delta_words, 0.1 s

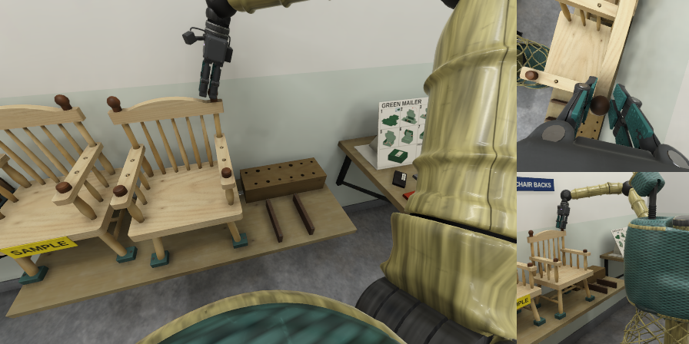R -158 232 632, -31 95 -8, -24 0 97, 30. Base. Head -24 43. Camera 779, 0 68 73, 100 0 0

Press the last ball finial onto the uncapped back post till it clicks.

R down 2 away 1 tipaway 0 close 30 B500500500 E500500
